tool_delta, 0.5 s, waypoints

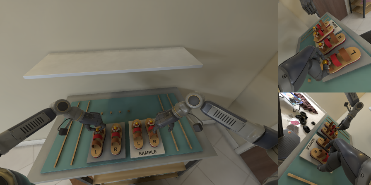R 120 530 277, 0 100 0, -99 0 -12, 43, tips 15 7 125, 15 87 125, 7 43 74, -10 40 66, -22 39 59. L -237 582 311, -1 100 0, -98 -1 -18, 6, tips 17 -32 106, 18 -62 108, 7 -43 67, -9 -39 59, -22 -39 53. Base. Camera 669, 0 68 73, 100 0 0

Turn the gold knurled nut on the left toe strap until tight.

R500500500500500500499t500499500m500500500r500500500l500500500 L500502499501501406495t500495500i500505500m499500507r499499507l500500506 B500500500
